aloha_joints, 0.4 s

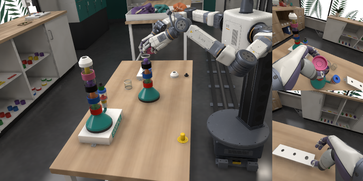R joints 90 81 -95 106 -115 46 -105, 581 -410 127, 23 38 -90, 86 -51 0, 47, tips 15 16 124, 24 78 125, 7 78 125, -10 40 66, -21 39 60. L joints 83 36 -55 89 65 -69 77, 684 94 330, 16 -67 -72, -97 -23 0, 53, tips 15 -13 125, 24 -80 125, 6 -80 125, -10 -42 56, -22 -42 51. Torso joints 543. Camera 1014 1243 756, -17 -85 -49, -96 24 -10
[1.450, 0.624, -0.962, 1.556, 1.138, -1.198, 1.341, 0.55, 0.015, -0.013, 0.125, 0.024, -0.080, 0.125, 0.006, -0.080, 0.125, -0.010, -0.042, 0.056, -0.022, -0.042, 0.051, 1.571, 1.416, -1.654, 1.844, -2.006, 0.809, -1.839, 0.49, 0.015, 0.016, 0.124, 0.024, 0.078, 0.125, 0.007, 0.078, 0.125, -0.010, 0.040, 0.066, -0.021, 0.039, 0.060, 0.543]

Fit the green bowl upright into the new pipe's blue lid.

[1.446, 0.524, -1.008, 1.457, 1.125, -1.121, 1.300, 0.39, 0.016, -0.025, 0.124, 0.024, -0.074, 0.125, 0.006, -0.075, 0.124, -0.011, -0.042, 0.057, -0.021, -0.042, 0.051, 1.451, 1.545, -1.707, 1.790, -2.034, 0.577, -1.820, 0.49, 0.015, 0.017, 0.124, 0.024, 0.077, 0.125, 0.007, 0.078, 0.125, -0.010, 0.040, 0.066, -0.021, 0.039, 0.060, 0.543]
